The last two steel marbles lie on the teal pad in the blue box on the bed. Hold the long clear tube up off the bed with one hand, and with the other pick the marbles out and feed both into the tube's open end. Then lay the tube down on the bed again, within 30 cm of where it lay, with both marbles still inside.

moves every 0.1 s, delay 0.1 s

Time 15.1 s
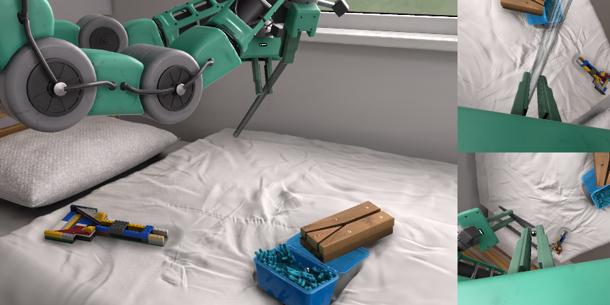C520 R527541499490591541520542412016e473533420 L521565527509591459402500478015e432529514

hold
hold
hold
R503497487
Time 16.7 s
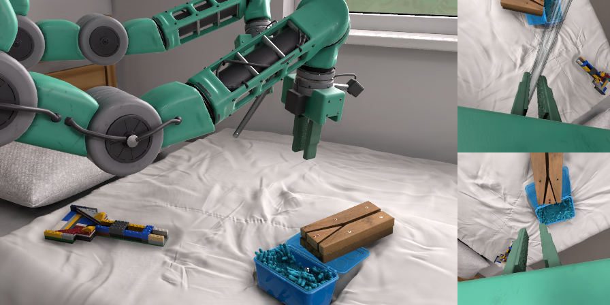C520 R533580460495599512552513416022e462545403 L521565527509591459402500478015e432529514

R504553472492491496500
R503554479494493497500
R502556485495495498500
R501555492497497498500
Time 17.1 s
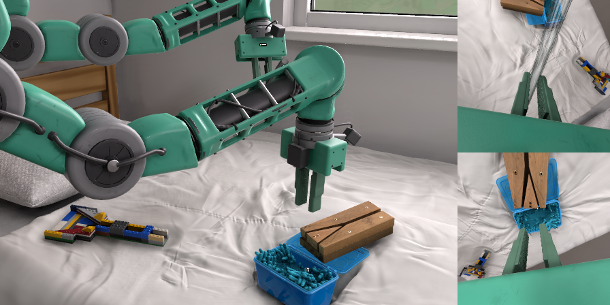C520 R535602450499600502562502421022e457551399 L521565527509591459402500478015e432529514

R501551496
R500539499
R500525500
R501512501
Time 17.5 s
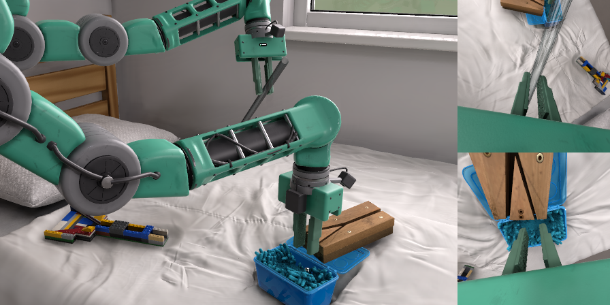C520 R535621448500600500563500423022e455556398 L521565527509591459402500478015e432529514

R501505501
hold
R499501500
hold
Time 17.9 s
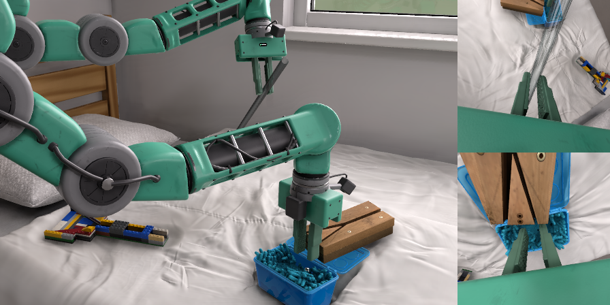C520 R535623448500600500563500422022e455556398 L521565527509591459402500478015e432529514

hold
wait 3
R501499500
hold
hold
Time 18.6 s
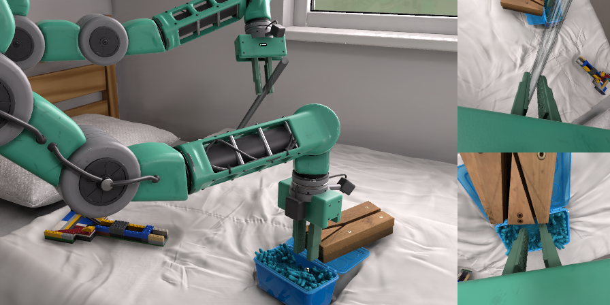C520 R535623448500600500563500422022e455557398 L521565527509591459402500478015e432529514

hold
R500510501
R500520501
R500525500
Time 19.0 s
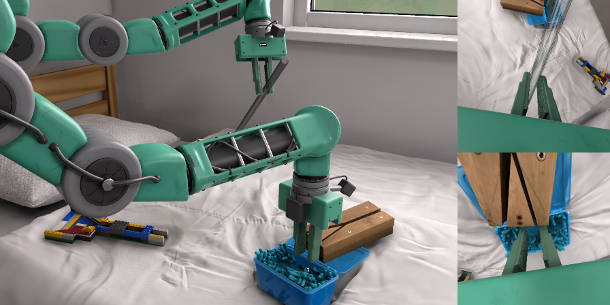C520 R535625448500600500563500422022e455557398 L521565527509591459402500478015e432529514

R500521500
R500515500
R500510500500500500478
R501505501
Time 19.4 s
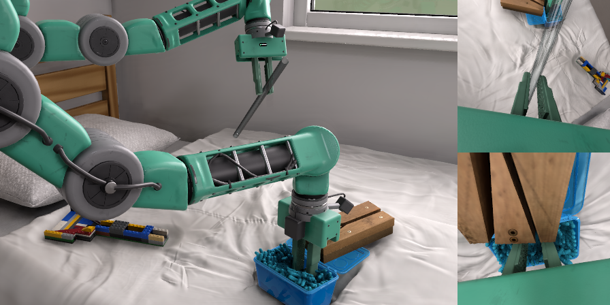C520 R535633448500600500563500422022e455558398 L521565527509591459402500478015e432529514

R500503500
R500502500
hold
R500501500
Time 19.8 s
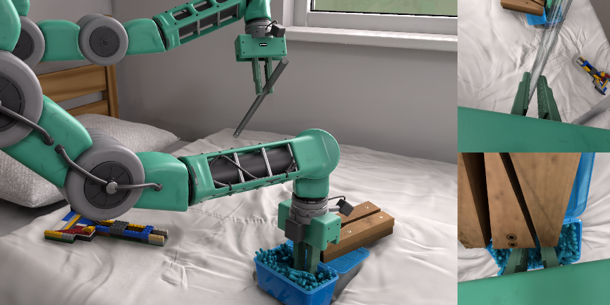C520 R535634448500600500563500422012e456558398 L521565527509591459402500478015e432529514

hold
hold
hold
hold
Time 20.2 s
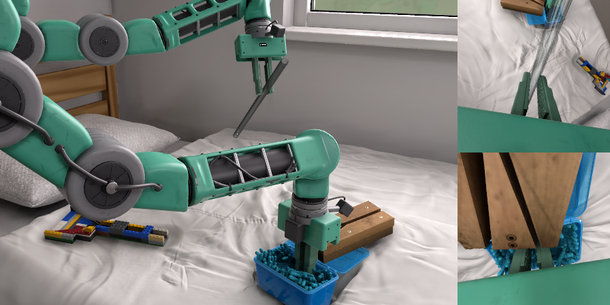C520 R535634448500600500563500422010e456558398 L521565527509591459402500478015e432529514

R500486500
R500470500
R501453501
R500446501500501501500
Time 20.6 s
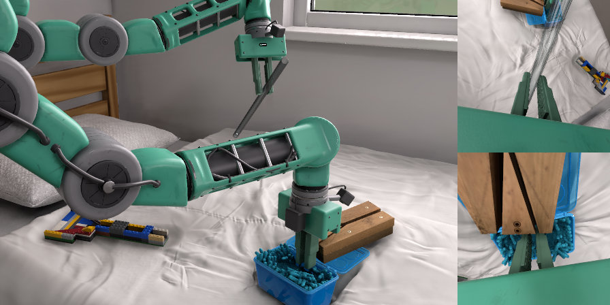C520 R535626448501600500563500422010e455557398 L521565527509591459402500478015e432529514

R499441506502502502500
R498442512503504503500
R497442519505507503500
R497444525507509504500
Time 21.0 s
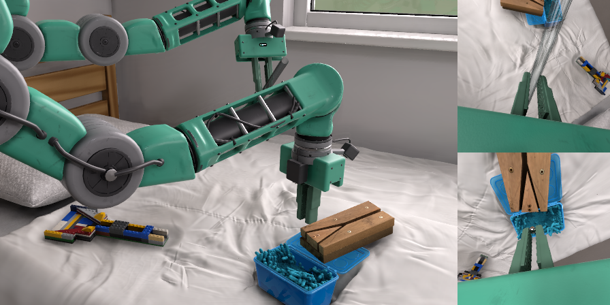C520 R534603451499600503560504420010e456554398 L521566527509591459402500478015e432529514

R496444528509509505500
R497444529509510505500
R497445529509510505500
R496445529509510505500
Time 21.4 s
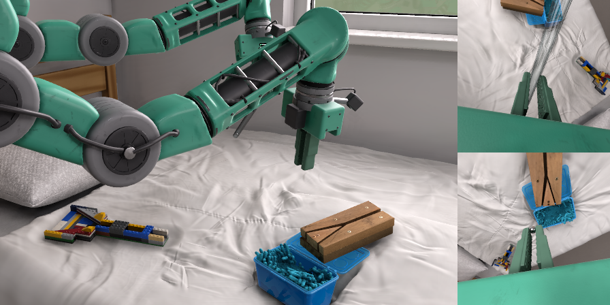C520 R533581462494599515548516414010e461548402 L521565527509591459402500478015e432529514

R496446528509510505500
R497444528509510504500
R497445529509510504500
R497445530509510504500
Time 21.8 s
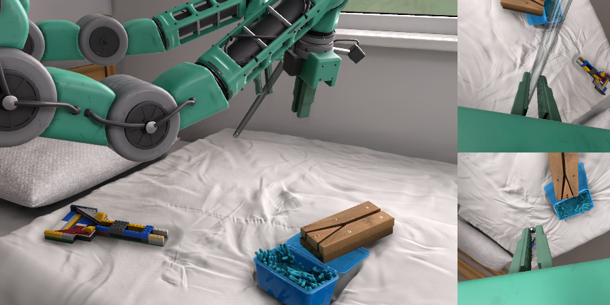C520 R532559474492596528535529411010e467542407 L521565527509591459402500478015e432529514

R496449532508509505500
R495453535507508504500
R493465538505506503500
R493479536504503501500
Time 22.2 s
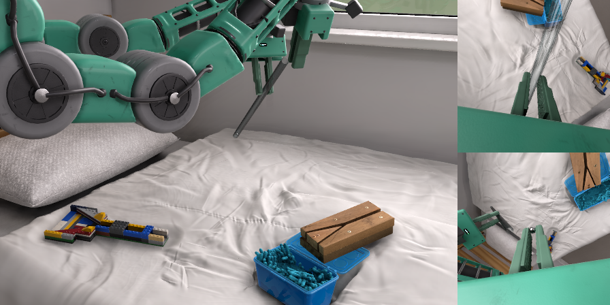C520 R530539487490592539521540411010e473534414 L521565527509591459402500478015e432529514

R494492526
R497497514
R499500505
hold
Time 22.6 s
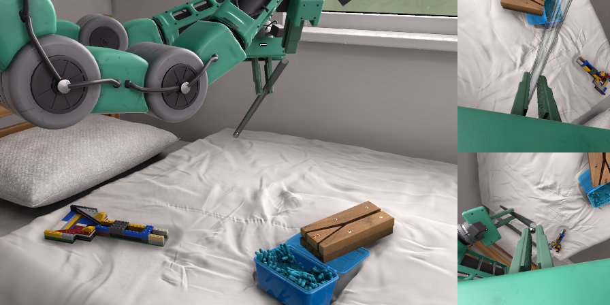C520 R528536496491591541520542412010e475532420 L521565527509591459402500478015e432529514

hold
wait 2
R496506503
R492512505
R492514506
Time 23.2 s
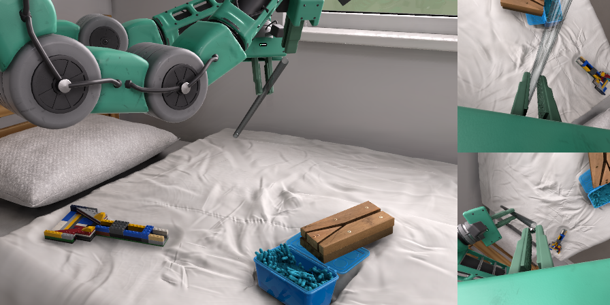C520 R528536497491590542520543412010e475533420 L521565527509591459402500478015e432529514

R495510505
R498505503
R500503501500500500512
hold
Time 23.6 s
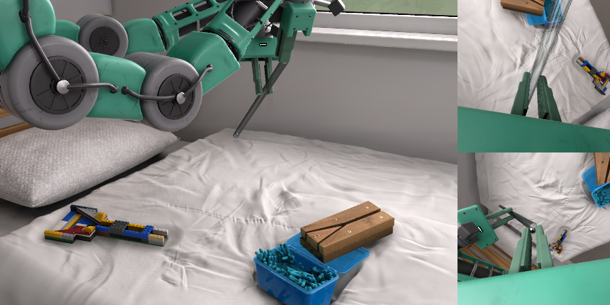C520 R525540499491591541520543412010e473536420 L521565527509591459402500478015e432529514

Re497490497
hold
Re497491498
hold
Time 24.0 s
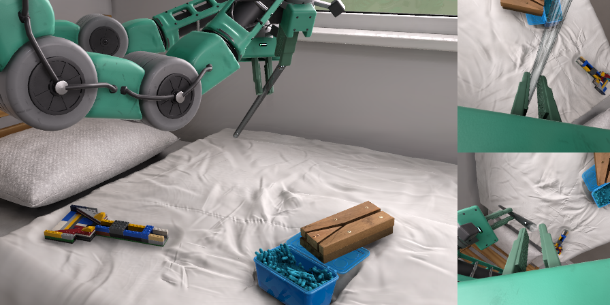C520 R526541499491591541520542412022e473535420 L521565527509591459402500478015e432529514

hold
hold
R502496491
R504492480500500500518
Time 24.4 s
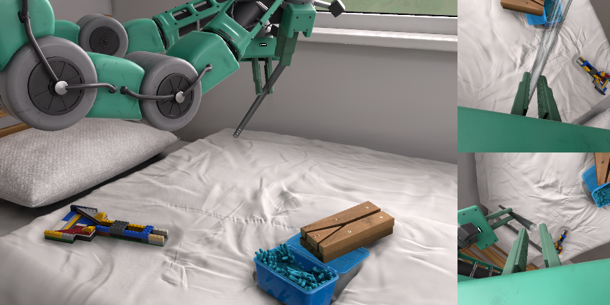C520 R526541499491591541520542412022e473535420 L521565527509591459402500478015e432529514

R508490467
R509492461
R508496464
R506499472
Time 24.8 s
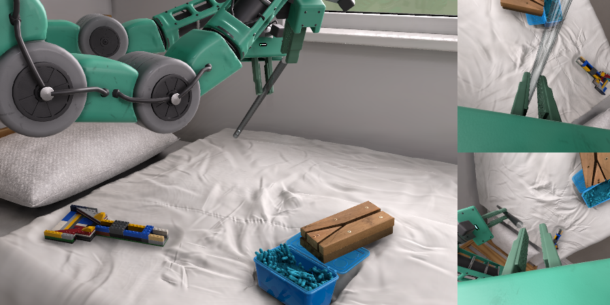C520 R528537487491590542520543412025e473535414 L521565527509591459402500478015e432529514

R504501484
R502500494
hold
hold
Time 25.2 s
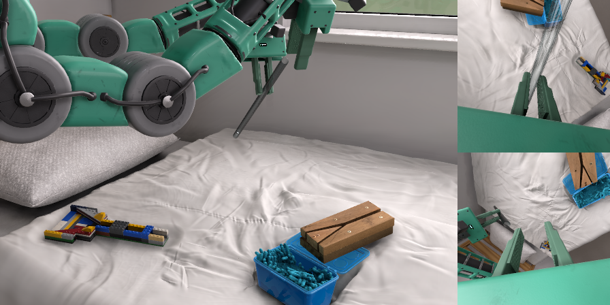C520 R530537480491590542520543412040e472534410 L521565527509591459402500478015e432529514

hold
L498509510503500501500
L495519521506500501500
L492531533509501502500
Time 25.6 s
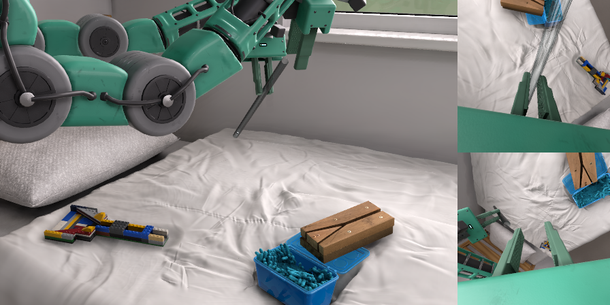C520 R530537480491591541520542412040e472534410 L521566528509591460402500478015e432529514

L490536539510501502500
L489540543512501502500
L489540544513501502500
L490540544513501502500
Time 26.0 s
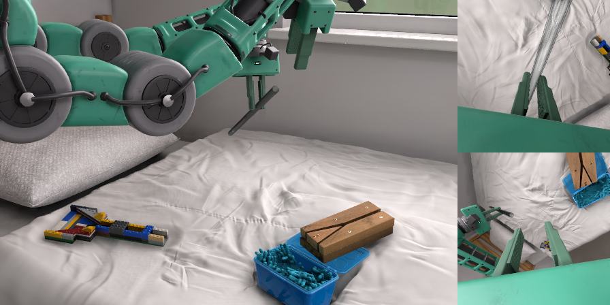C520 R530537480491591541520543412040e472534410 L517580543506596472402500480015e431533516

L490539544512501502500
L490539544512501502500
L489539545513501502500
L490539544513501502500
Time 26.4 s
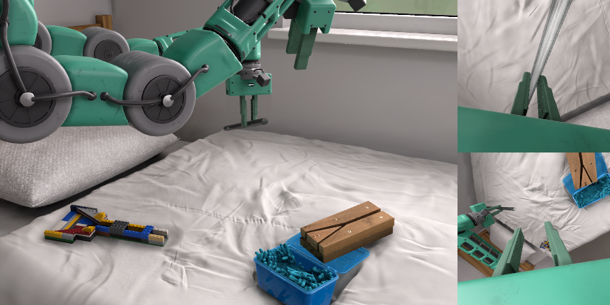C520 R530537480491591541520543412040e472534410 L513596560502599487402500481015e431537519

L490539544513501502500
L491537540512501502500
L492535534510501501500
L495530523507500500500
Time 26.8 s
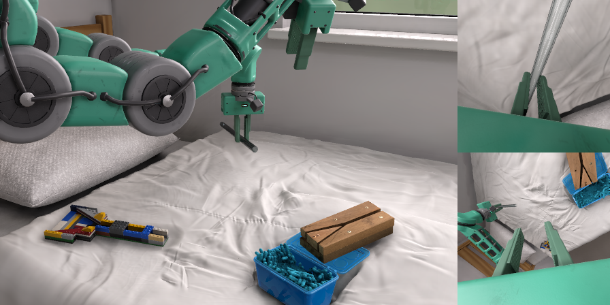C520 R530537480491591541520543412040e472534410 L509612577499600504401499483015e432540522

L497525513505500500500
Re497493498 L500519506e500504500
L501515502
L501509500
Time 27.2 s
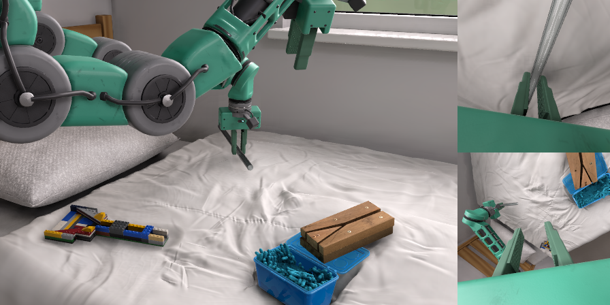C520 R530537480491591541520542412040e471533410 L507623584498599510401500483015e432543523

L500505500500500500510
L500502500500500500509
hold
hold
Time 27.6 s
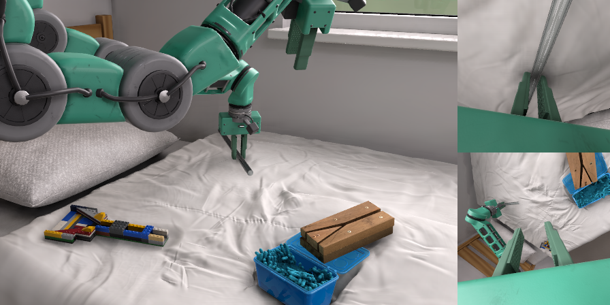C520 R530537480491591541520542412040e471532410 L507626584498599510401500483015e433543524

hold
hold
hold
hold
L499490499e497507498
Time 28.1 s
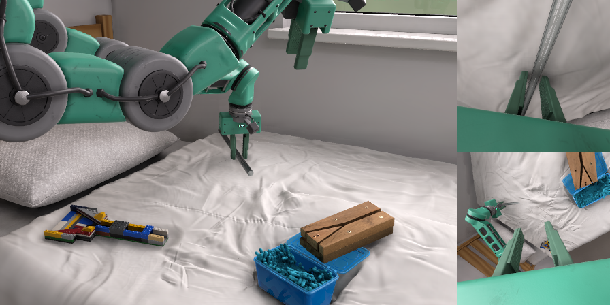C520 R530537480491591541520543412040e471532410 L507625584498599511401500483023e433543524

L499479499500500500526
L500464501
L501456501
L501451501
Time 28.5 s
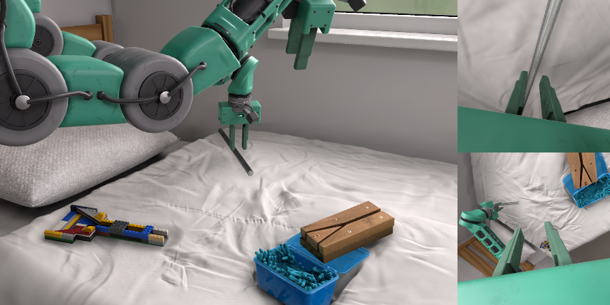C520 R530537480491591541520543412040e471533410 L507615584499599511401501483024e431544523

L500454500
L500461500
L500470500
L500483500
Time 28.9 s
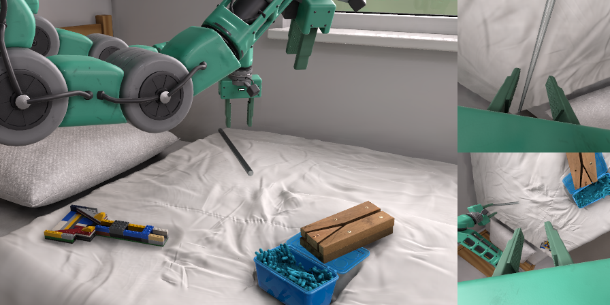C520 R530537480491591541520543412040e471533410 L507598584499599511401501483049e431540522

hold
hold
hold
hold
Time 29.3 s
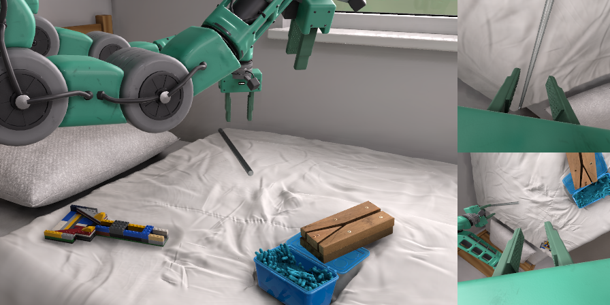C520 R530537480491591541520542412040e471533410 L507596584498599511401500483049e431539522

hold
hold
hold
hold
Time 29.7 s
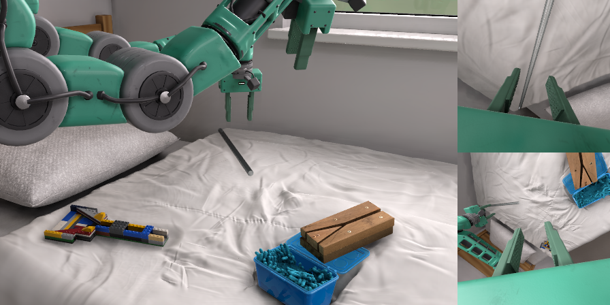C520 R530537480491591541520542412040e471533410 L507596584498599511401500483049e431539522

hold
hold
hold
hold
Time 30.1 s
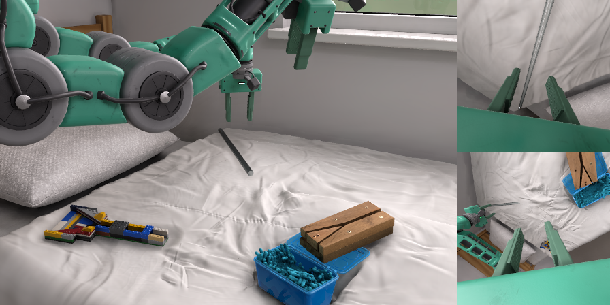C520 R530537480491591541520542412040e471533410 L507596584498599511401500483049e431539522

done
